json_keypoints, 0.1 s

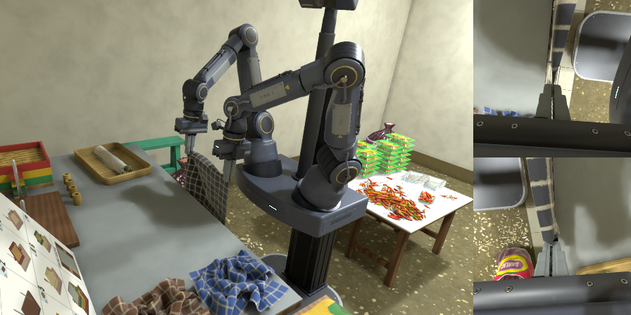R 346 -239 924, 10 1 -100, 100 1 10, 2. L 346 11 926, 9 0 -100, -100 -1 -9, 2. Base. Camera 904 759 1390, -57 -72 -39, -80 59 7
{"right": {"points": [334.6, -239.3, 1043.7, 335.1, -238.7, 923.2, 356.9, -238.5, 925.3]}, "left": {"points": [334.9, 10.6, 1045.5, 334.8, 11.0, 925.0, 356.7, 11.1, 927.0]}, "base": [0.0, 0.0, 0.000]}

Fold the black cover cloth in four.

{"right": {"points": [359.3, -238.7, 1024.9, 357.7, -238.5, 904.4, 380.5, -238.3, 906.2]}, "left": {"points": [358.1, 11.0, 1026.5, 357.8, 11.3, 906.0, 378.9, 11.5, 907.9]}, "base": [0.1, -0.1, 0.000]}
